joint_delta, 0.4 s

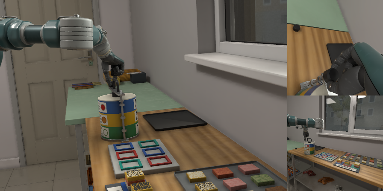R joints 73 83 -78 125 64 -56 38, 472 -272 1052, 0 0 -100, 98 20 0, 14, tips 12 27 125, 18 66 125, 7 45 69, -10 41 63, -22 41 56. Torso joints 779. Base. Camera -594 -1382 1272, 74 65 -18, 65 -76 -7

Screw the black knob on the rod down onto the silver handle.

R500499500500500499501508t502495499i499506500m500500499r500500500l500500499 B500500500
